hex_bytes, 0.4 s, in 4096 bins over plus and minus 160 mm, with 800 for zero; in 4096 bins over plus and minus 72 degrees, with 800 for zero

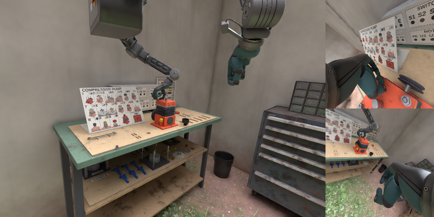R 237 43 540, 0 100 0, 19 0 98, 7, tips 17 31 106, 18 62 107, 7 44 74, -10 40 66. L -18 228 1158, 0 100 0, 98 0 22, 4, tips 21 -33 106, 19 -59 107, 7 -45 63, -10 -43 56. Base. Camera 425, 2 24 97, 100 -6 0

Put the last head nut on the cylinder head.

800800800800800800EFA8008008008008008008008008008008008007FE7F97A6800800800ECF800800800800800800800800800800800800800800800
